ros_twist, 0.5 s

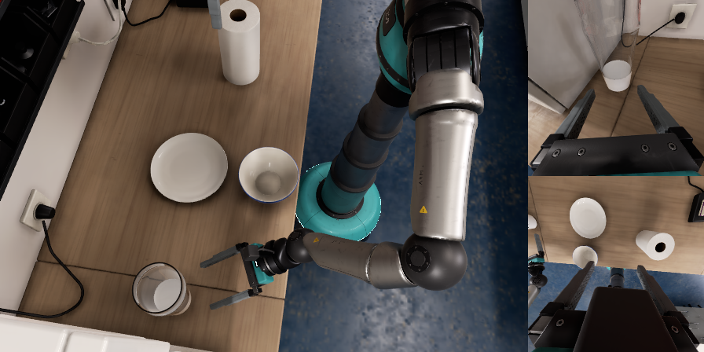R 398 46 421, 0 0 -100, 0 -100 0, 80. L 361 502 82, 79 38 -48, 42 -91 -2, 80. Camera 242 620 991, 4 -39 -92, -99 -15 1

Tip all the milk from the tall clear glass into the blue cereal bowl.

right_twist: {linear: {x: 0.000, y: 0.000, z: 0.000}, angular: {x: 0.00, y: 0.00, z: 0.00}}
right_gripper: {position: 0.080}
left_twist: {linear: {x: 0.030, y: 0.011, z: -0.021}, angular: {x: 0.00, y: 0.00, z: 0.01}}
left_gripper: {position: 0.080}
